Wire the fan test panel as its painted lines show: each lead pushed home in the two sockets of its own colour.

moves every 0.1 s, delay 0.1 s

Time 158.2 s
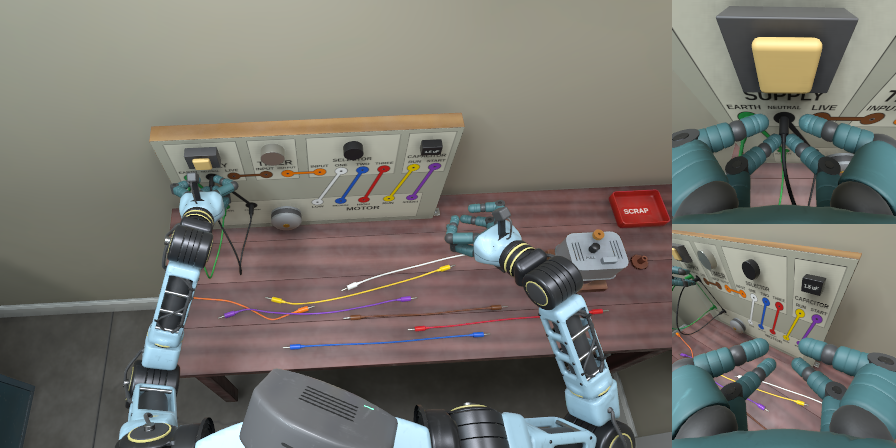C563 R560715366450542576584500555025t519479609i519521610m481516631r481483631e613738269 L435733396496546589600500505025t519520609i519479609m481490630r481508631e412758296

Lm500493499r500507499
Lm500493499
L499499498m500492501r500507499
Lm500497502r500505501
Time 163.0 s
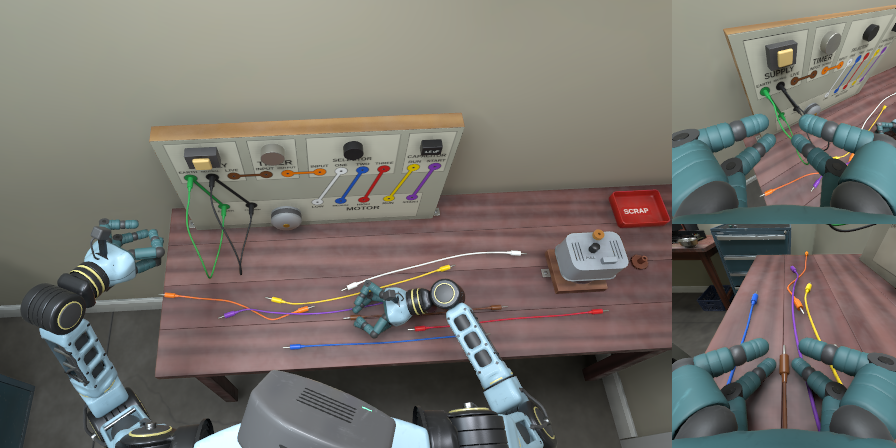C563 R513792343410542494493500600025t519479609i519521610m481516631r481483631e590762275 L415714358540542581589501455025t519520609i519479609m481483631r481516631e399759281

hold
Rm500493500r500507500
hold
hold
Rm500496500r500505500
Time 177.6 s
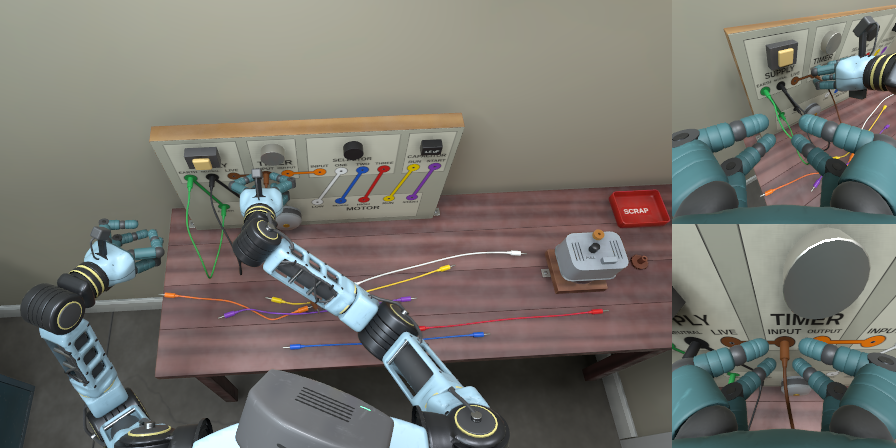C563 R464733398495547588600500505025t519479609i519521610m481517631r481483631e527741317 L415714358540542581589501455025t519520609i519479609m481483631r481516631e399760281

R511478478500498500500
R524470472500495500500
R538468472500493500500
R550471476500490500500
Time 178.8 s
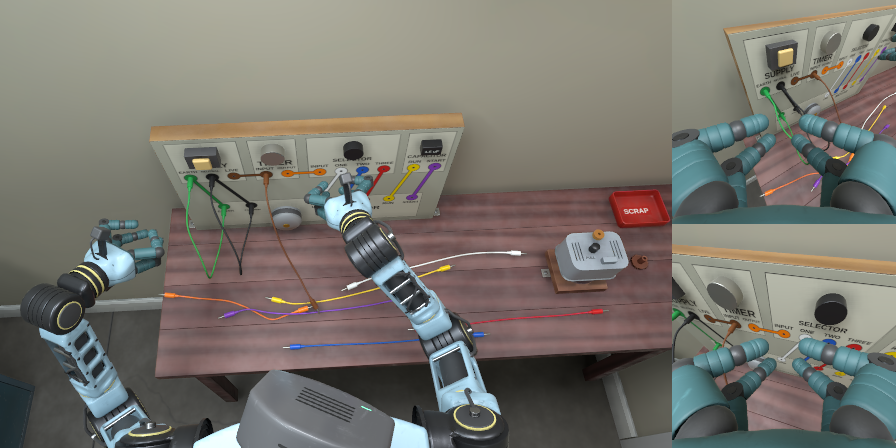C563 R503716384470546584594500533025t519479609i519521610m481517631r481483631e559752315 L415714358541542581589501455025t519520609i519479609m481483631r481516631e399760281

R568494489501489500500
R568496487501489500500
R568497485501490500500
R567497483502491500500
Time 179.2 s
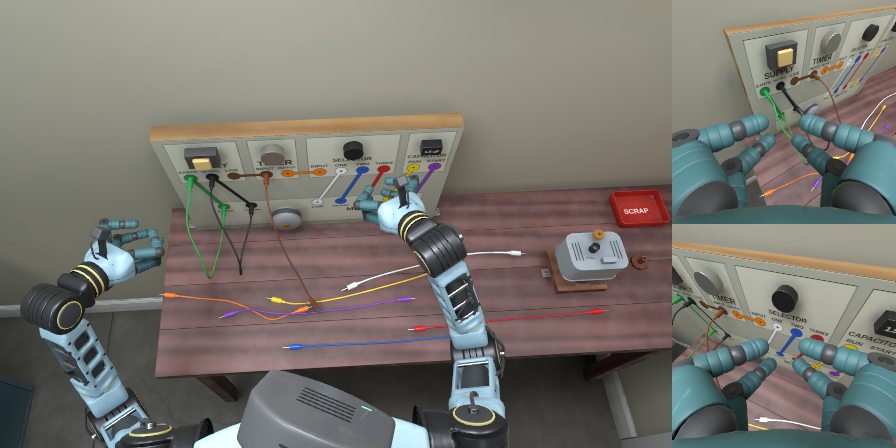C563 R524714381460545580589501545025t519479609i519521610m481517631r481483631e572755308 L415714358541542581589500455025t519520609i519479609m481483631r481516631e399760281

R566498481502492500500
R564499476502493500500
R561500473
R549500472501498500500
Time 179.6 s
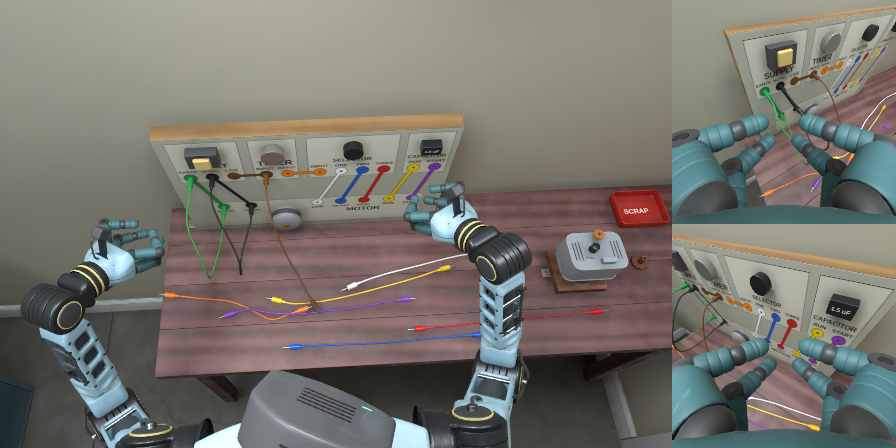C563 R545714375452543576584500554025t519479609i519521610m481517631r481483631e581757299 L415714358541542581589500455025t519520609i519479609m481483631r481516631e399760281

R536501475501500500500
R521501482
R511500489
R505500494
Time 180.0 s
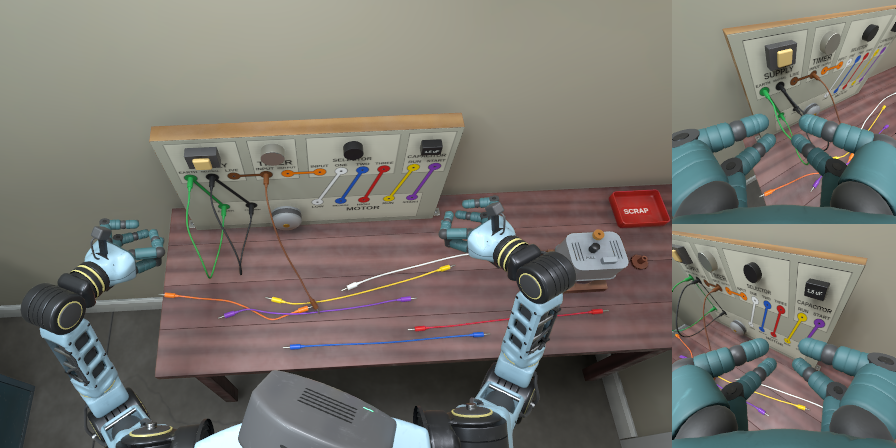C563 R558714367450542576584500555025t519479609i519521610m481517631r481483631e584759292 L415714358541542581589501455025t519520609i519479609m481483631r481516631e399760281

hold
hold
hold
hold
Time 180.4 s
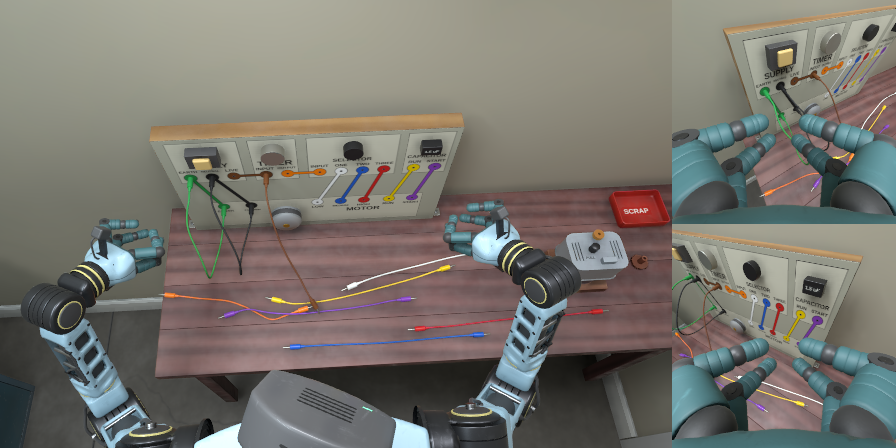C563 R559714366451542576584500555025t519479609i519521610m481517631r481483631e585760291 L415714358541542581589501455025t519520609i519479609m481483631r481516631e399760281

hold
hold
R499500499
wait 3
B500501500
B499509500
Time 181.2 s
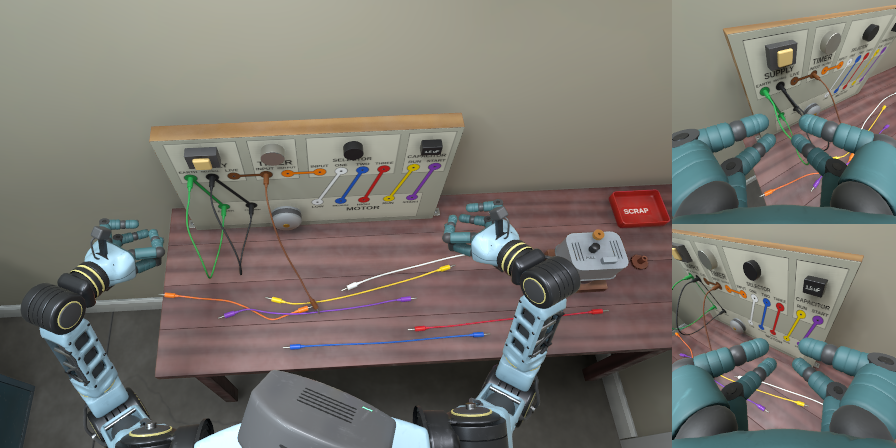C563 R559714366451542576584500555025t519479609i519521610m481517631r481483631e584760291 L415714358540542581589501455025t519520609i519479609m481483631r481516631e399760281

R499499498 B499520500
B498526500
B498522500
hold
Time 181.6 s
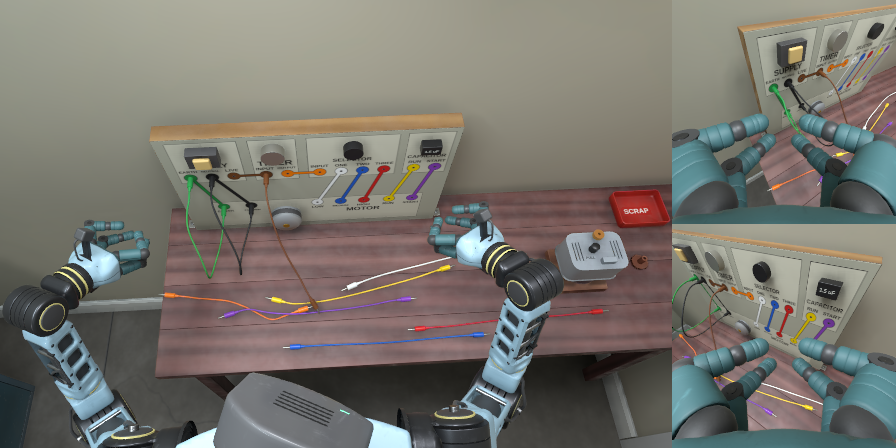C563 R550714365451543576584500555025t519479609i519521610m481517631r481483631e577760291 L406714357541542581589500455025t519520609i519479609m481483631r481516631e392760280

hold
hold
hold
hold
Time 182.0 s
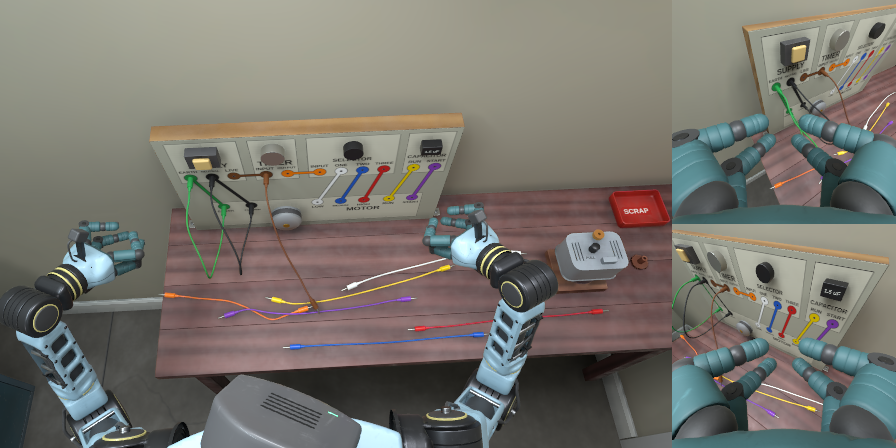C563 R550714365450542576584500555025t519479609i519521610m481517631r481483631e575760290 L407714357540542581589501455025t519520609i519479609m481483631r481516631e389759280

hold
hold
hold
hold
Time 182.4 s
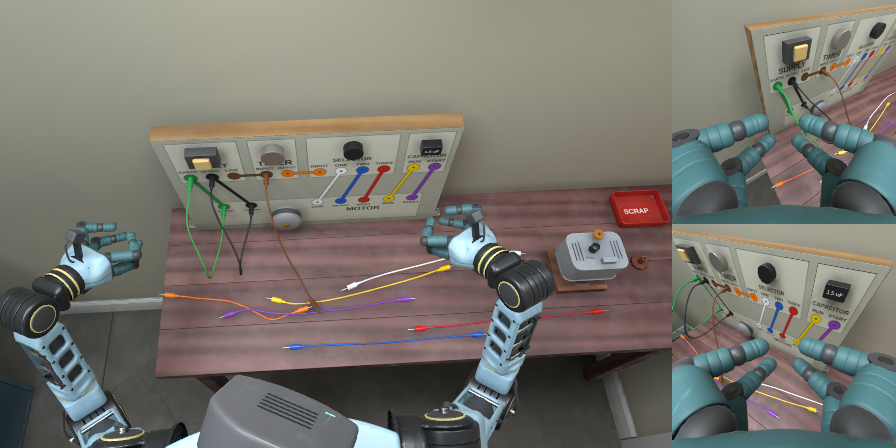C563 R549714364451542576584500555025t519479609i519521610m481517631r481483631e575760290 L405714357541542581589500455025t519520609i519479609m481483631r481516631e389760279

hold
hold
R505509489499493499500
R511521478497486498500e507505478
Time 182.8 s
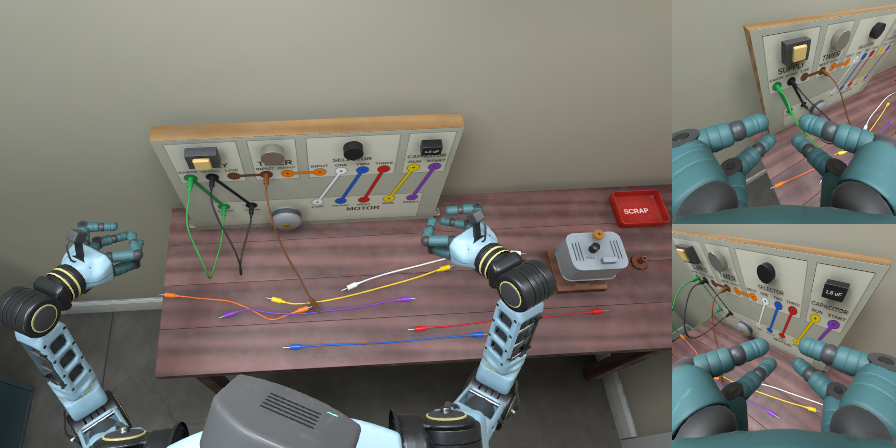C563 R549714364450542576584500555025t519479609i519521610m481517631r481483631e575760290 L405714357541542581589501455025t519520609i519479609m481483631r481516631e389760279

R516533467496478496500e518504461
R517540460495474495500e528499449
R516543455495471494500e528495446
R513545453494470493500e528490446
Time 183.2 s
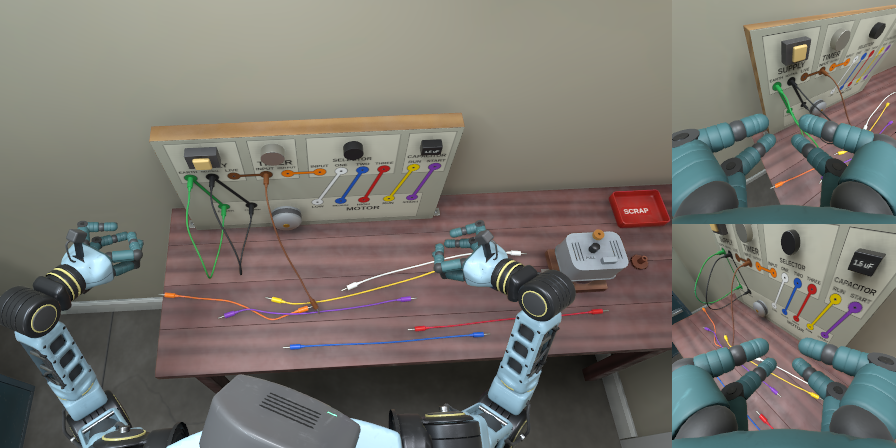C563 R553725354437548561569499572025t519479609i519521610m481517631r481483631e579761280 L405714357541542581589501455025t519520609i519479609m481483631r481516631e389760279

R510547453494470492500e528484446
R507548452494469491500e529477447
R504549452495469491500e527473451
R501550453496468491500e524471458
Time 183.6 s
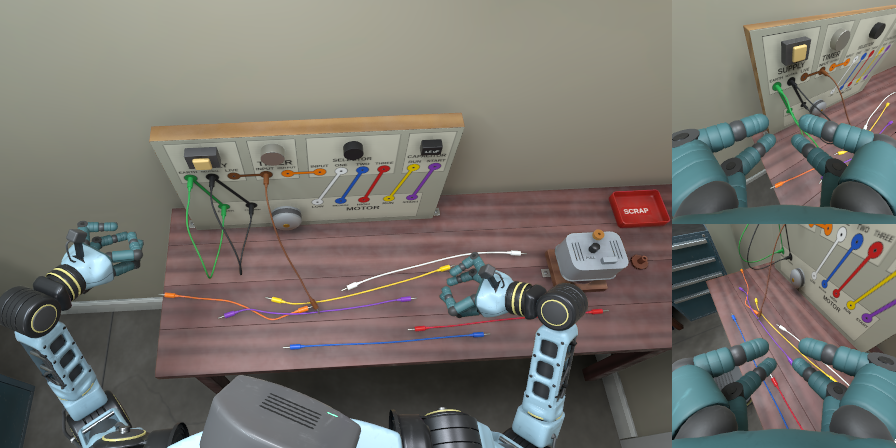C563 R556742337425558532538499592025t519479609i519521610m481517631r481483631e589756258 L405714357541542581589501455025t519520609i519479609m481483631r481516631e389759279

R497551454497467490500e524467464
R493551454498466489500e522468473
R489550456499465489500e518473483
R485549459499464489500e519472493
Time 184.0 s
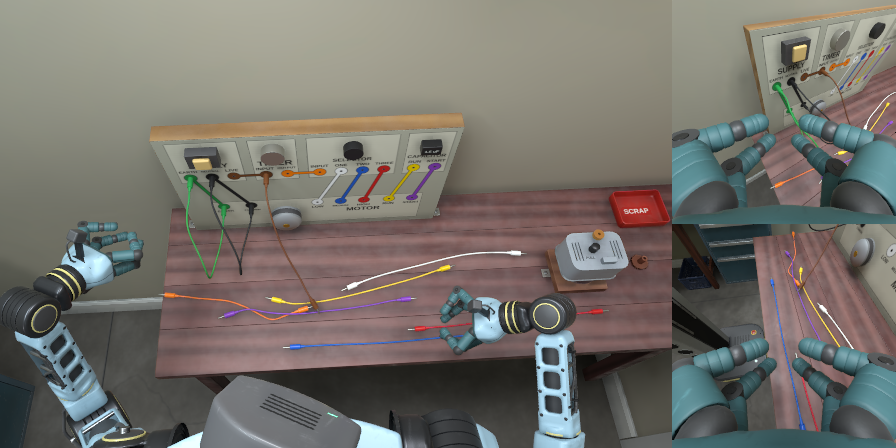C563 R555757324425566506507499600025t519479609i519521610m481517631r481483631e594748250 L406714357541542581589501455025t519520609i519479609m481483631r481516631e389760279

R481547463500464490500e519473503
R477545468501463491500
R473542473503463492500
R469538479503463493500
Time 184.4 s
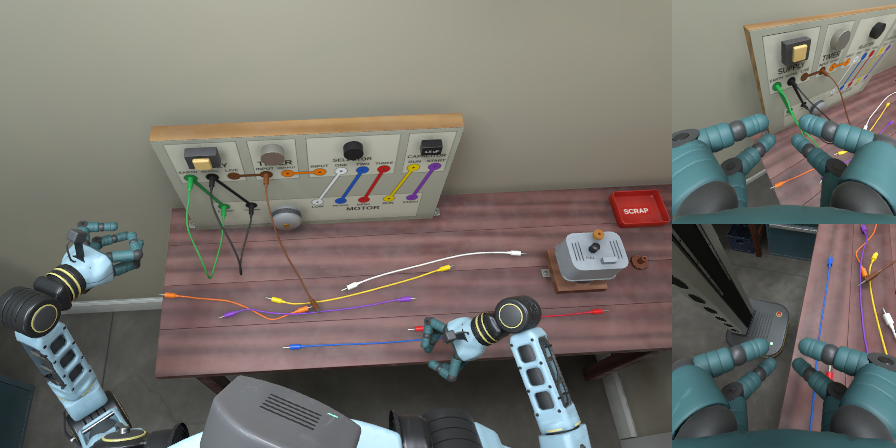C563 R548773312436574478467500595025t519479609i519521610m481517631r481483631e600740249 L405714357540542581589501455025t519520609i519479609m481483631r481516631e389759279

R466533486504463494500e510490551
R465529493503463496500e498507557
R462525501503464497500
R458521508503463498500e466539562
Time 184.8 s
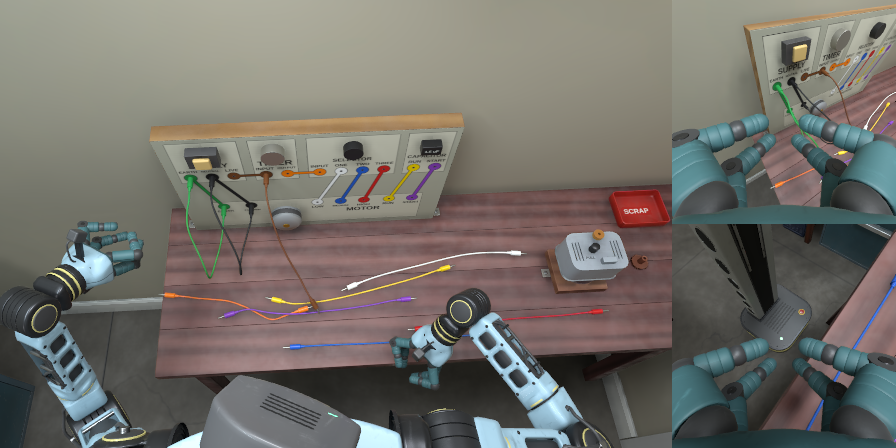C563 R538784307454578457432500573025t519479609i519521610m481517631r481483631e604737263 L405714357540542581589501455025t519520609i519479609m481483631r481516631e389759279

R453515517502463499500e455538569
R450510524501462500500e448528576
R448505531500462500500e442514581
R447502536499463500500e438499582
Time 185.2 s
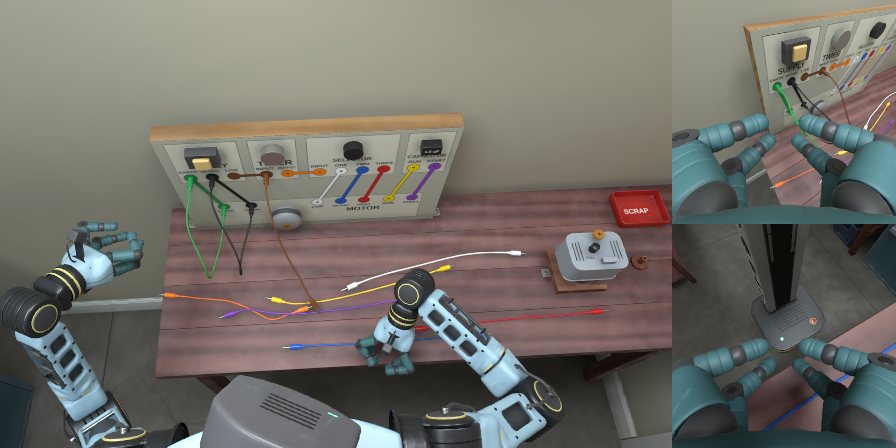C563 R524789313475578443408500540025t519479609i519521610m481517631r481483631e591749284 L405714357540542581589501455025t519520609i519479609m481483631r481516631e389759279

R448498541498465500500e434484580
R450495544497467500500e430472575
R452492548497470500500e424462568
R454491549496472500500e417456557
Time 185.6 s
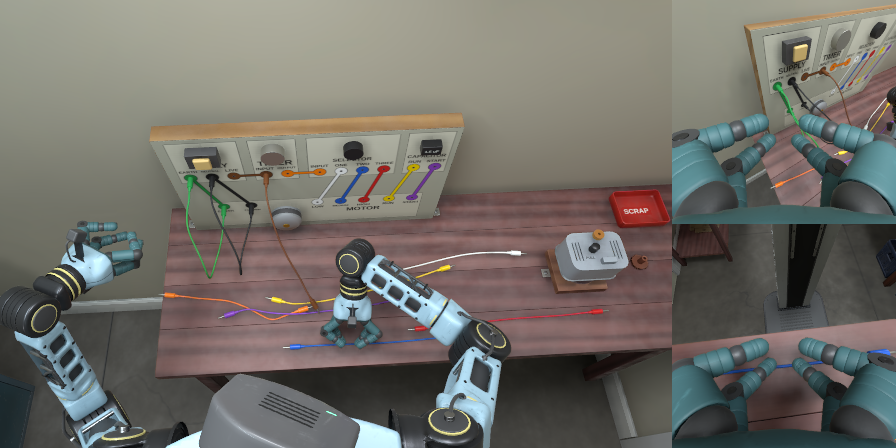C563 R508789326499575434400500502025t519479609i519521610m481517631r481483631e570747310 L405714357540542581589501455025t519520609i519479609m481483631r481516631e389759279

R457490548496475499500e412453543
R461491546495477499500e403450527
R467493540496481499500e396453511
R476496531497486499500e397463491
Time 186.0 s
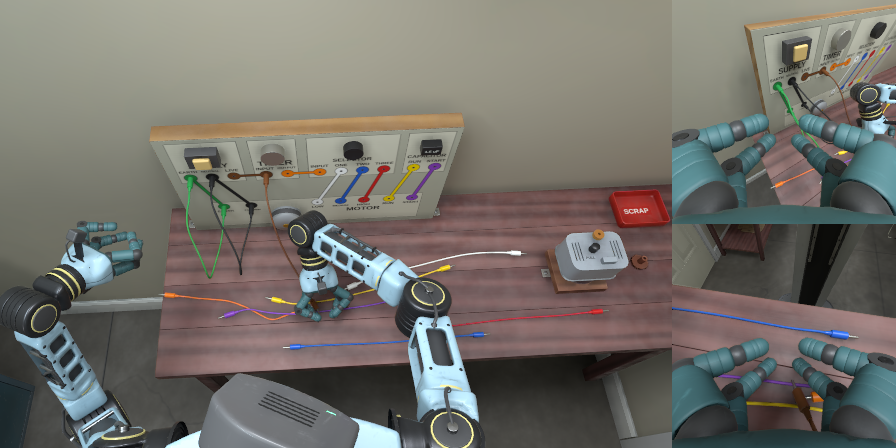C563 R493787342521569431404500471025t519479609i519521610m481517631r481483631e534730327 L405714357540542581589501455025t519520609i519479609m481483631r481516631e389760279

R485495522501492500500e420478483
R492493515e452489484
R497494508504499502500
hold
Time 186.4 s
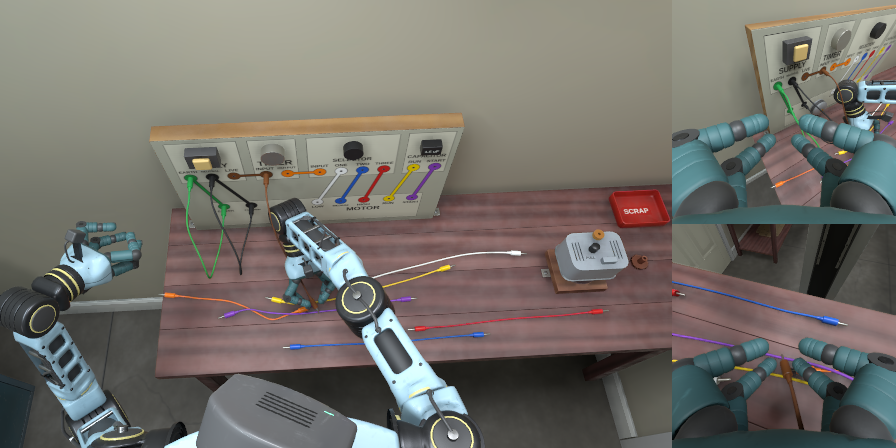C563 R489786348526569433407500464025t519479609i519521610m481517631r481483631e514724323 L405714357541542581589500455025t519520609i519479609m481483631r481516631e389760279

hold
hold
hold
R502501498505498502500
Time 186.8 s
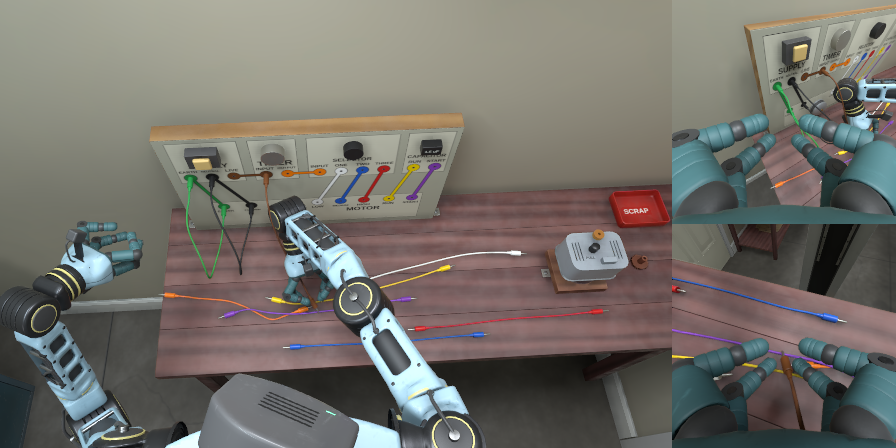C563 R489786349526570433407500464025t519479609i519521610m481517631r481483631e515724323 L405714357541542581589500455025t519520609i519479609m481483631r481516631e389760279

R503501496510496505500
R504500494514494508500
R504499492517493510500
R504500492519492510500
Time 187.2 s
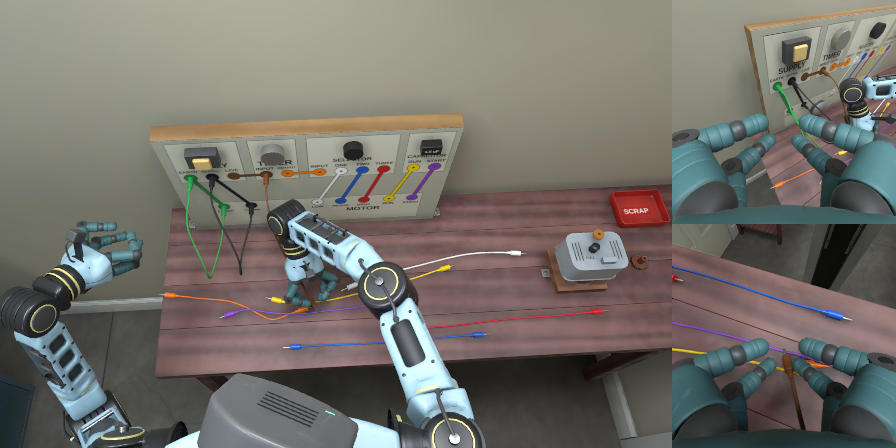C563 R490787348526577442409500459025t519479609i519521610m481517631r481483631e525719329 L405714357541542581589500455025t519520609i519479609m481483631r481516631e389760279

R503500492520492511500
R503501493520492511500
R503501493519492511500
R503502494516493510500
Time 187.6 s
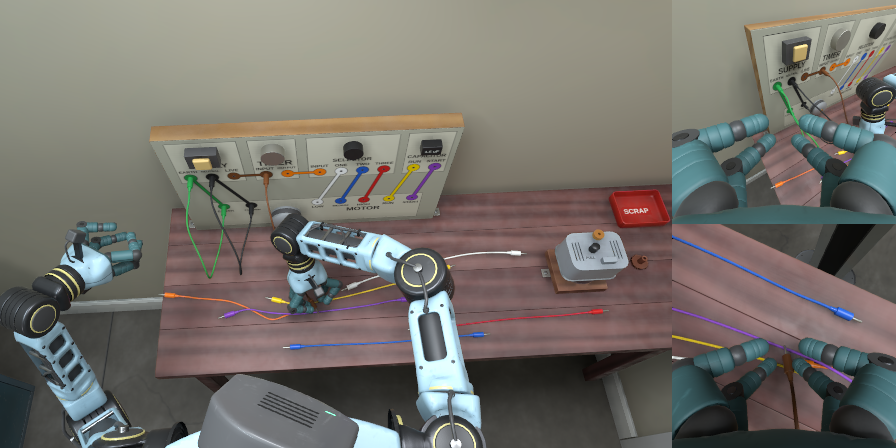C563 R491787347521591463413500451025t519479609i519521610m481517631r481483631e541711332 L405714357541542581589500455025t519520609i519479609m481483631r481516631e389760279

R502501495511495507500
hold
hold
hold
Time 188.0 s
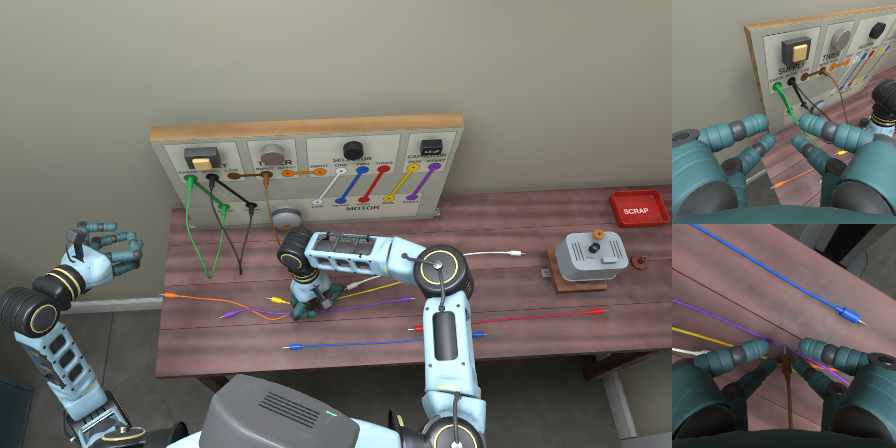C563 R491788346516596476416500447025t519479609i519521610m481517631r481483631e548708332 L405714357541542581589500455025t519520609i519479609m481483631r481516631e389760279

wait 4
R502499499
hold
hold
hold
R499504501499497500500
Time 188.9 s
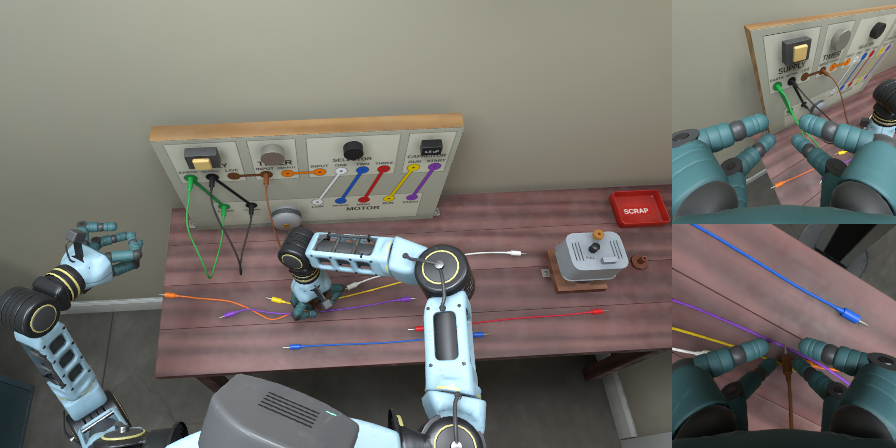C563 R491788346516596476416500446025t519479609i519521610m481517631r481483631e549708332 L405714357541542581589500455025t519520609i519479609m481483631r481516631e389760279

R496507503499495500500
R496507503
R498505502
R499504501
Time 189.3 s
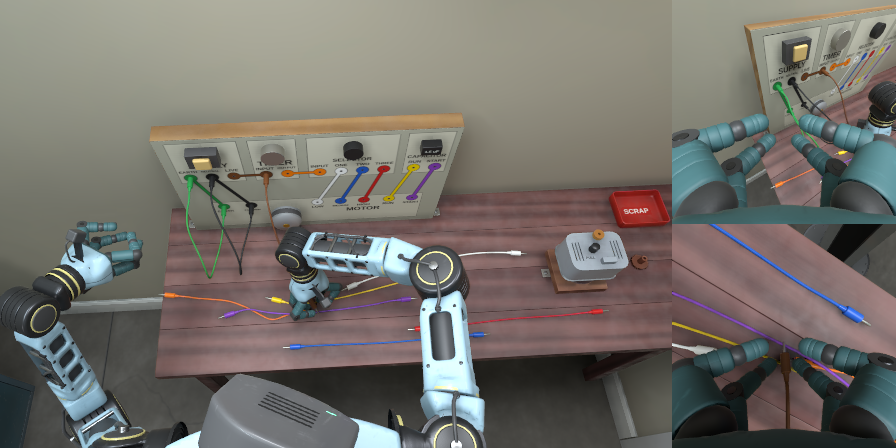C563 R490790347517595475418500443025t519479609i519521610m481517631r481483631e547709332 L405714357541542581589500455025t519520609i519479609m481483631r481516631e389760279

R499504501
R499503501
hold
hold
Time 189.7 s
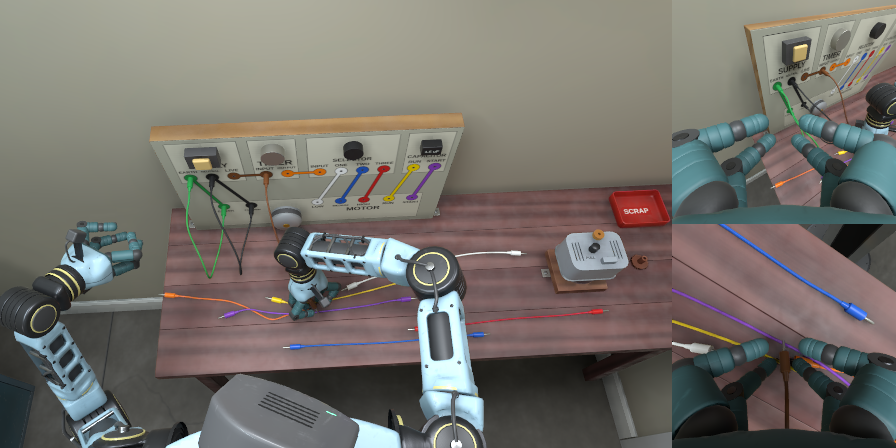C563 R490791347517595475418500443025t519479609i519521610m481517631r481483631e546710332 L405714357541542581589500455025t519520609i519479609m481483631r481516631e389760279

Rm500499501
hold
Rm500500502
hold
hold
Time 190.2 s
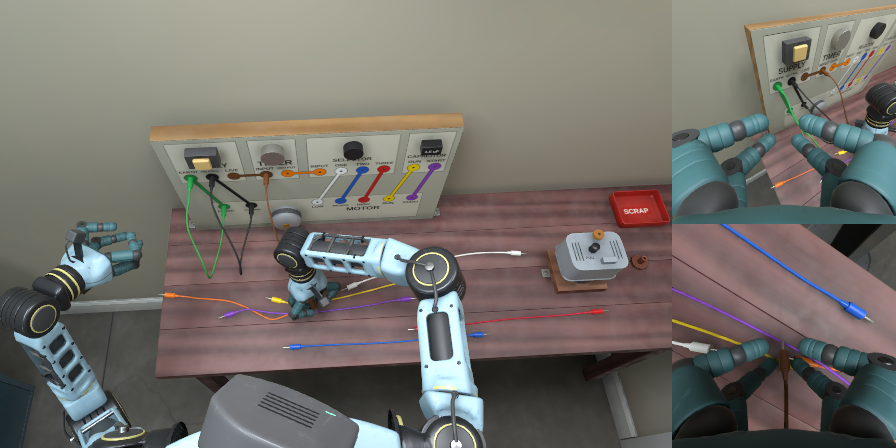C563 R489791347517596476418500443025t519479609i519521610m481516631r481483631e545710332 L405714357541542581589500455025t519520609i519479609m481483631r481516631e389760279

R502500499m500502501
Rm500503500
Rm500503499
R501500499m500503498
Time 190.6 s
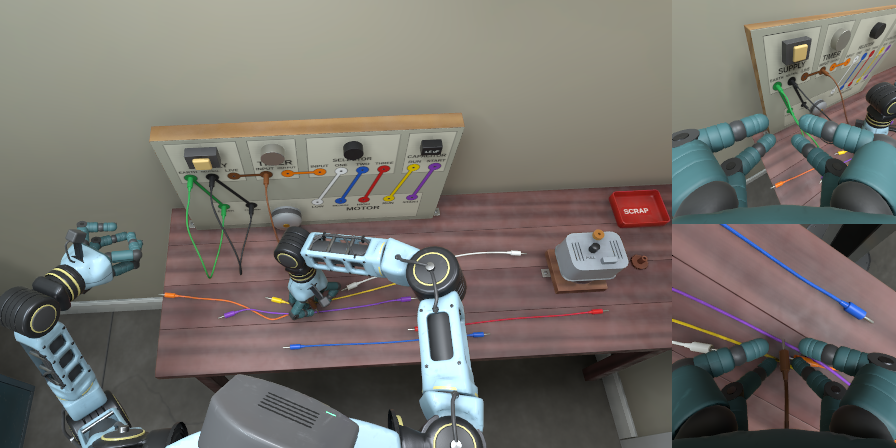C563 R489791347516596476418500443025t519479609i519521610m481517632r481483631e546710332 L405714357541542581589500455025t519520609i519479609m481483631r481516631e389760279

hold
Rm500501499
Rm500499500
Rm500492501r500507500
Rm500493502
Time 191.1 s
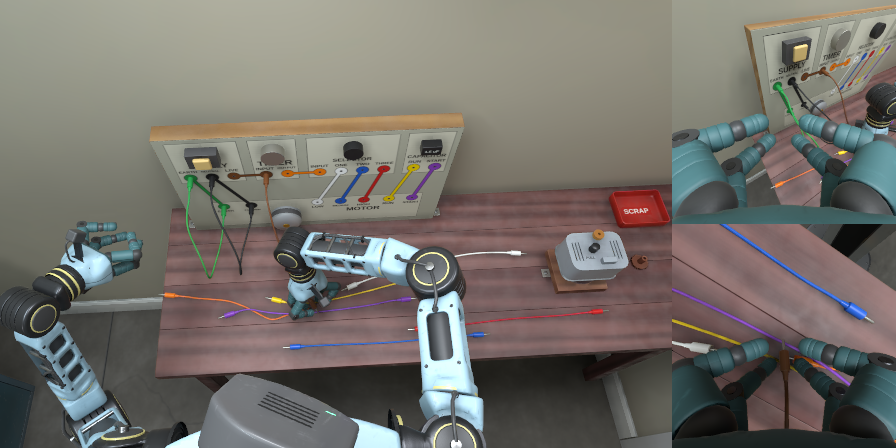C563 R489791347517595475418500443025t519479609i519521610m481519630r481483631e546710332 L405714357541542581589500455025t519520609i519479609m481483631r481516631e389760279

Rm500492501
Rm500495500
Rm500492499r500505499
Rm500490497r500507498
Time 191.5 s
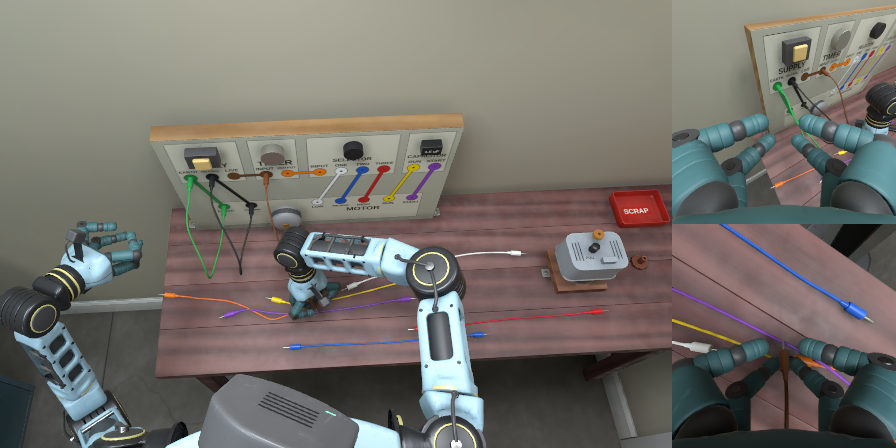C563 R489791347517596476418500443025t519479609i519521610m481513632r481488632e546710332 L405714357541542581589500455025t519520609i519479609m481483631r481516631e389760279

Rm500488496r500510496
Rm500487495r500512495
Rm500486494r500514494
Rm500487494r500516493
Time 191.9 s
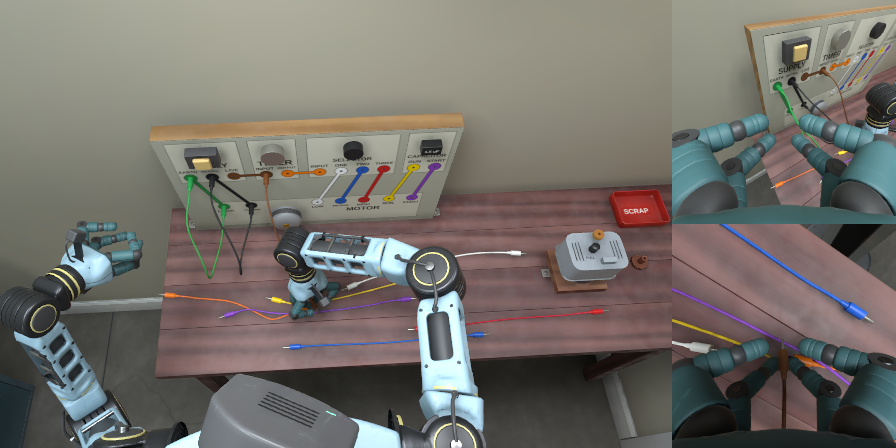C563 R489791347517595476418500443025t519479609i519521610m481511632r481488632e546710332 L405714357541542581589500455025t519520609i519479609m481483631r481516631e389760279

Rm500488494
hold
hold
R498486504502504501500
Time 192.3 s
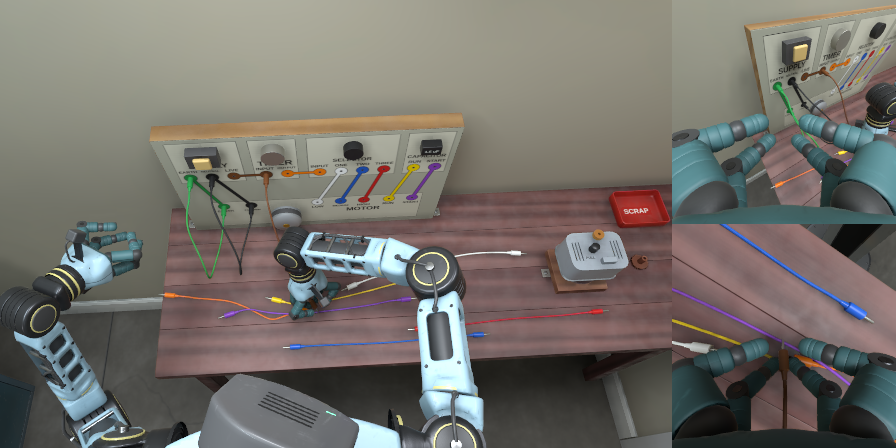C563 R489791347517595475418500443025t519479609i519521610m481511632r481489632e546710332 L405714357541542581589500455025t519520609i519479609m481483631r481516631e389760279

R495474509503509502500e501484501
R492470514505516503500e502483501
R491475516505519503500
R493484512504515502500
